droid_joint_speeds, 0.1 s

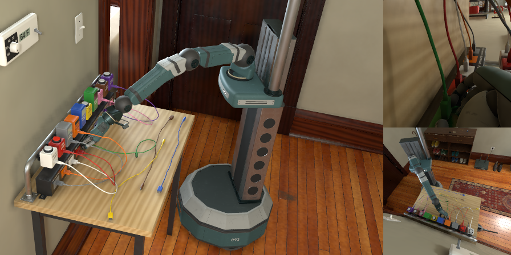R joints -27 76 44 5 -59, 816 361 31, 66 -24 -71, 33 94 -1, 13, tips 18 27 106, 17 68 108, 6 43 73. Torso joints 629. Base. Camera 767 1991 1216, -20 -81 -55, -98 17 11

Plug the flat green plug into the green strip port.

[0.00, 0.00, 0.00, 0.00, 0.00, 0.92, 0.007, 0.020, -0.009, 0.010, -0.034, -0.010, 0.000, 0.000, -0.015, 0.000, 0.000, 0.000, 0.00]
